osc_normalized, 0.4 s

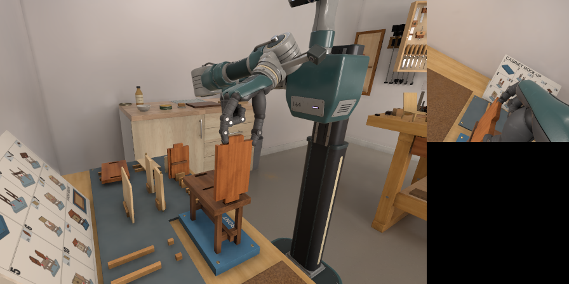R 525 181 285, 22 17 -96, 98 -5 21, 37, tips 15 12 124, 15 82 125, 6 45 63, -10 43 56, -22 42 51. Base. Camera 788 511 418, -49 -81 -32, -86 52 2

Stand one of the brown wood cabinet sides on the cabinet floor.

[0.006, -0.010, 0.004, 0.001, 0.016, 0.000, 0.55, 0.006, 0.000, 0.000, 0.000, 0.000, 0.000, 0.000, 0.000, 0.000, 0.000, 0.000, 0.000, 0.000, 0.000, 0.000, 0.000, 0.000, 0.000]
